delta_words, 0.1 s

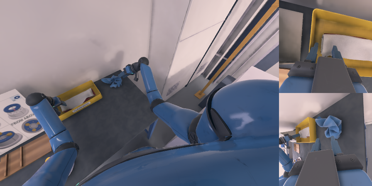R -144 583 588, -77 64 7, 56 61 57, 36. L -575 652 348, -18 93 32, 80 -5 60, 48. Base. Camera 703, 0 81 58, 100 0 0

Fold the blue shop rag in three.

R right 13 down 15 away 24 tipnear 2 tipleft 6 L right 0 B500500500
